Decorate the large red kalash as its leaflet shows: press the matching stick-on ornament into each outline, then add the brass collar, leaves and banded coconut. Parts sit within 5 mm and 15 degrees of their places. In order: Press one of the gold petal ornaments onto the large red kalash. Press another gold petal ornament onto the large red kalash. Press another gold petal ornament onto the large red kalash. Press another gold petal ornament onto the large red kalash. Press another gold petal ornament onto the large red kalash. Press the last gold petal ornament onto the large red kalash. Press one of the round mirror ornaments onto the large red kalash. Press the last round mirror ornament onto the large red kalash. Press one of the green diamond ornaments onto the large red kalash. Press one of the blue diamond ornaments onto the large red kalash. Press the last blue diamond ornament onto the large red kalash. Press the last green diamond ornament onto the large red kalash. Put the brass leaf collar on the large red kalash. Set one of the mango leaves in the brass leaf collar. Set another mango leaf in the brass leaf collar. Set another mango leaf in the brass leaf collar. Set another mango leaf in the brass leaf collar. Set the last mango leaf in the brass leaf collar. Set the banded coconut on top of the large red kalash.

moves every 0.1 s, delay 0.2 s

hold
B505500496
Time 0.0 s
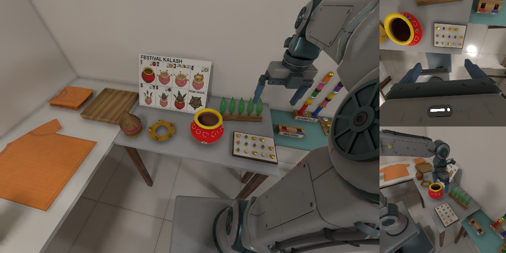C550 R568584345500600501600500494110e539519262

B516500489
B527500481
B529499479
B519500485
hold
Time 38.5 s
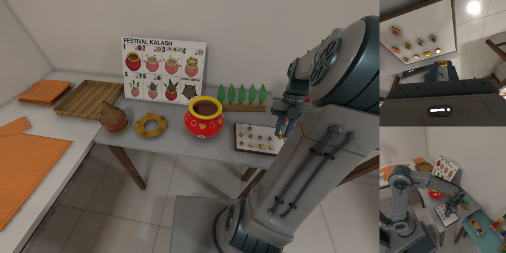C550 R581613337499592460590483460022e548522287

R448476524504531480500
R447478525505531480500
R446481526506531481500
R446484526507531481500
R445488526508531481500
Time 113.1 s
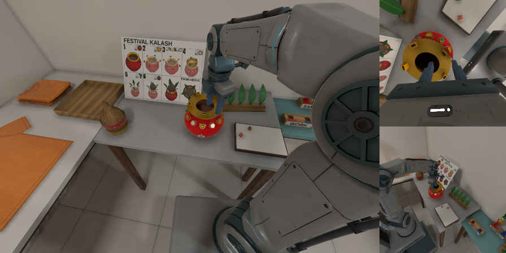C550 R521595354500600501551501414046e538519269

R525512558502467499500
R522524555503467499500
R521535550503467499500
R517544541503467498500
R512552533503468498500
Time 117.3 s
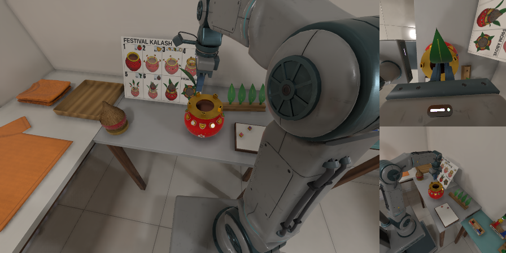C550 R504586362487599499491500600009e533520279

hold
hold
hold
R501501500501500500500
R501504500
R500505499
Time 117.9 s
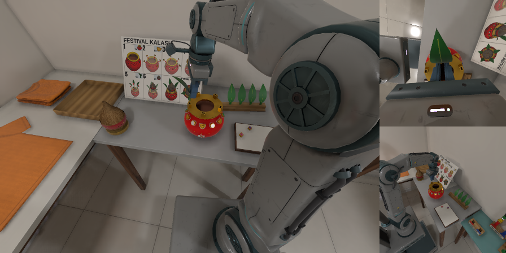C550 R501589360486599498486500599009e533520277

R500506500
R500506500
R500506500
R500506500
R500506500
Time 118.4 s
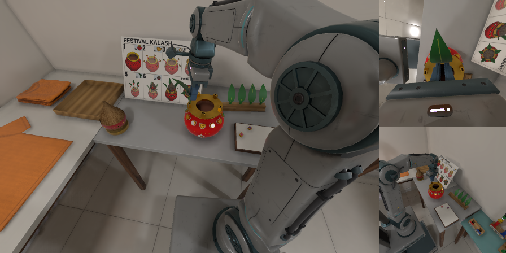C550 R501592360486599499486499599009e533520277

R501506500
R501506500
R500506500
R500506500
R500505500
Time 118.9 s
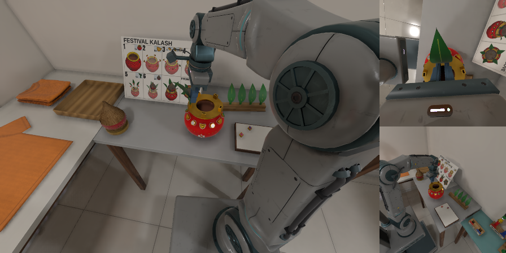C550 R501594360486599499486499599009e533520278

hold
hold
R500500500
hold
R500500500501499500514
R500500500501499500510
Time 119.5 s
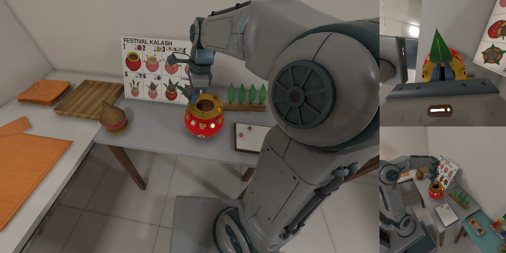C550 R501596360486599499486499599009e533520278

R500500500500500500500
R500500500
hold
hold
R500498500
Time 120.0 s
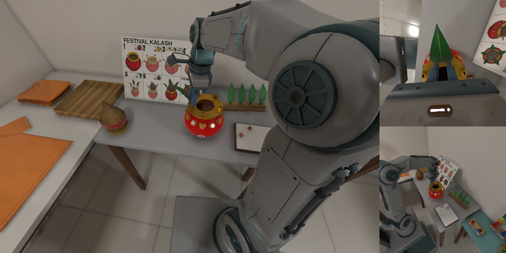C550 R501596360486599499486499599019e533520278

R502489501
R505480504500502500500
R511478518500510499500
R518484534500520498503
R527497545500531498500
R534508547501539498500
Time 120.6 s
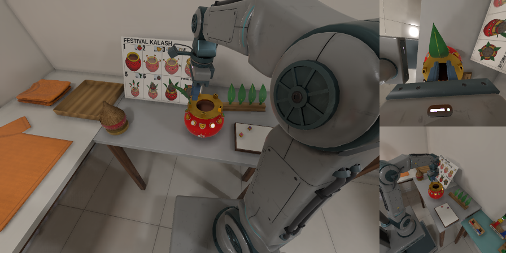C550 R503590362486599500491499600019e533520279

R540518543502543499500
R543524537502544499500e495507523
R547527530502544500500e496506519
R547530524503544501500
R549533518504544502500
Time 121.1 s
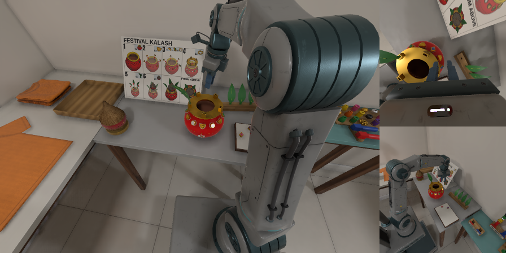C550 R523596385492599509560497580022e530525294

R548536513504543502500
R543540509505541503500
R537542506505537503500
R526536504503526502500
R514528503502514501500
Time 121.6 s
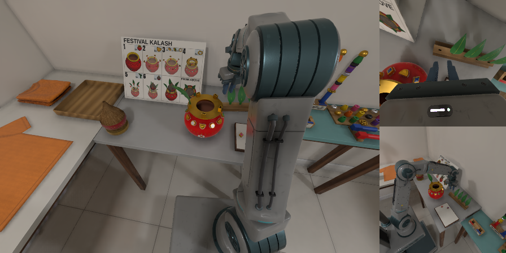C550 R546614393498598519598498518022e531528302

R505516502
hold
R500500500500500500500
hold
hold
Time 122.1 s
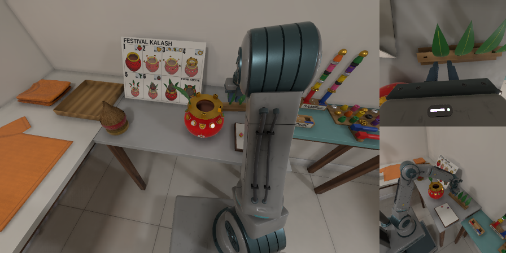C550 R551624394500598521600500499022e531529305

R499510503
R499519506
R500523506
R500518505
R500511502
R500505501500500500478
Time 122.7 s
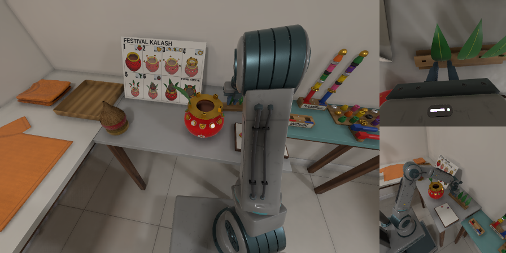C550 R551631396501598521600500499022e530532310

hold
hold
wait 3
R500498500
R500488500
R500476499500498500500
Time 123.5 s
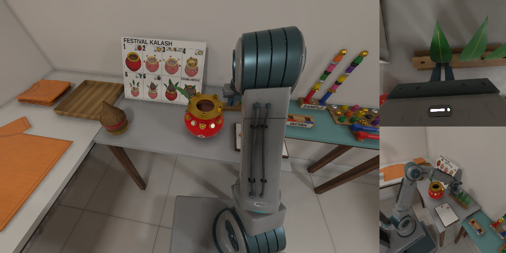C550 R551632397501598521600500499009e530532311

R497463496498488498500
R494456492496476496500
R490456489494464494500e503492483
R488461485493457494500e503493485
R485466483493453495500e504494486
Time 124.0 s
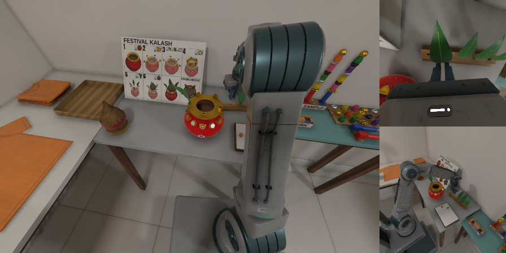C550 R549615394500599517596495529009e532528303

R484468480493452496500e505493486
R483470478493452497500
R481471477493452498500
R480473476493453500500
R479475475493453501500
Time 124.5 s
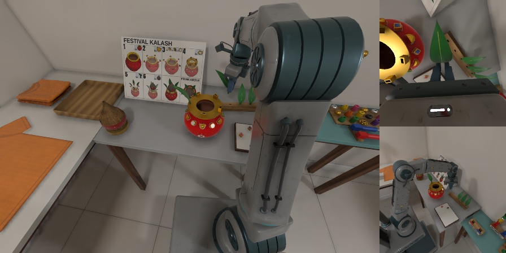C550 R542600385499600505550496586009e533525297

R477477473493452502500
R476479472494452503500
R476482471494452505500
R475486470494453506500
R474489469494453507500
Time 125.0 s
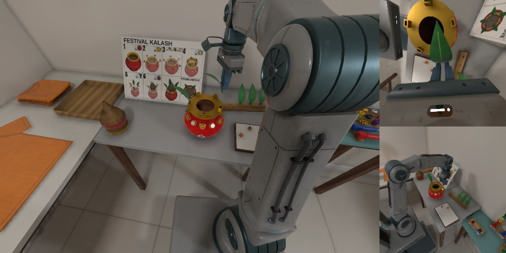C550 R529588370497600491462507592009e535522288

R473492469494453508500
R473498468494453509500
R473504468494456510500
R477511472496468508500
R483516480497480505500
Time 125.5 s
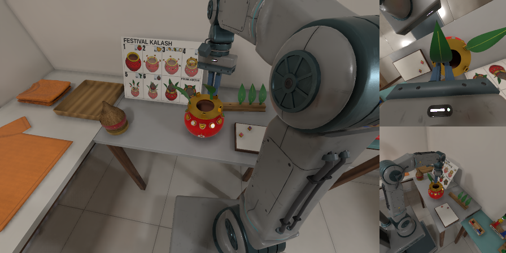C550 R517585355496598480409505541009e535521282

R491512489499491503500
R497505496
hold
hold
hold
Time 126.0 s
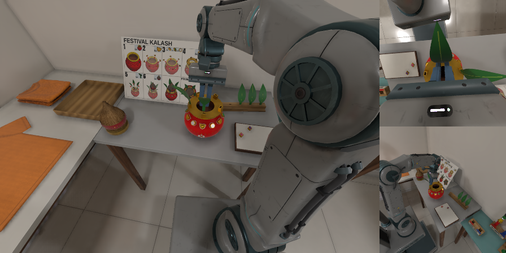C550 R511590348495597476401499517009e535520278

R501501501
R501503501499500500500
R501505501
R501505501499501500500
R501505501
R501506500
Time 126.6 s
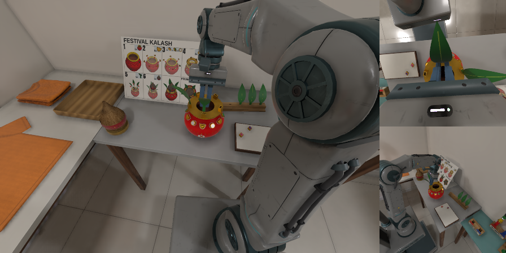C550 R512591349495597474402500517009e534520280

R500506500
R500500500
hold
hold
hold
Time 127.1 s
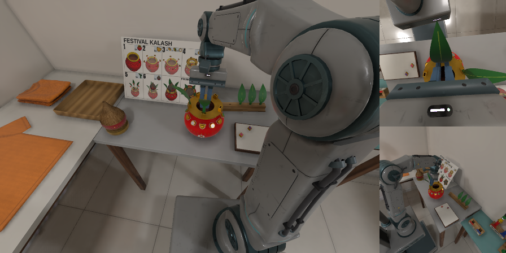C550 R512592349495597474402500518009e534521280

hold
hold
hold
hold
R500501500
hold
R500502500
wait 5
R501501501
R501502500
R501502499
hold
R500501498
R499502499
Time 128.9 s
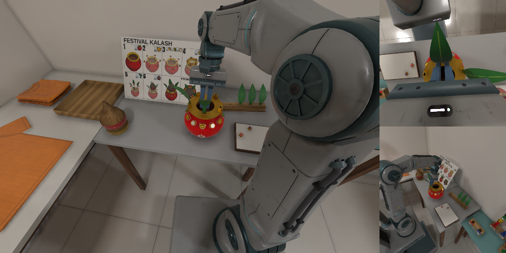C550 R512592349495597474402499518009e534520280

R498502499
hold
R500500501
R501501500
R501502500
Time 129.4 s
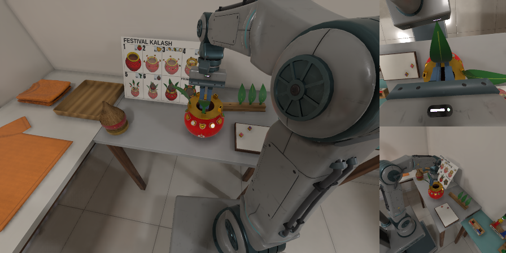C550 R511593349495597474402500518009e534521280

R501502500500499500500
R500501501
R500501501
R500502500
R500502500
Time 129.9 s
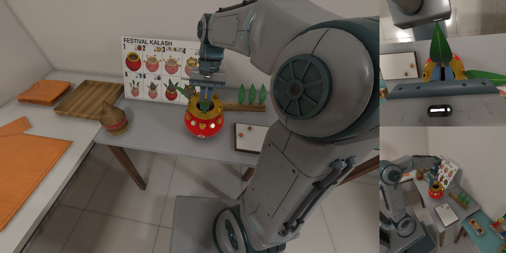C550 R512593349495596474401500517009e534521280

R500502500
R500502500
R500502500
R500502500
R500502500
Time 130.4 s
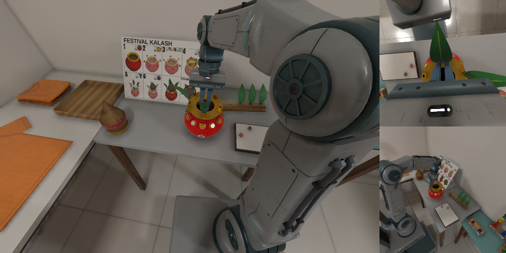C550 R512595349495596474401500517009e534521280

R500502500
R500502500
R500502500
R500502500
R500502500
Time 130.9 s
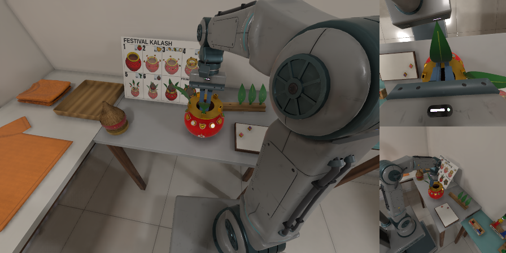C550 R512596349495596474401500517009e534521281

R501502500
R501502500
R500502500
R500502500
R500502500
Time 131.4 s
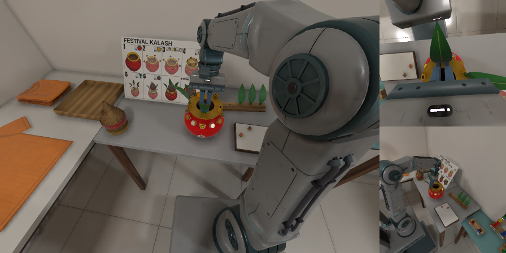C550 R512597349495596474401500517009e534521281

R500502500
R500503500
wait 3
R500502500
R500502500499500500500
hold
R500500500500500500500
hold
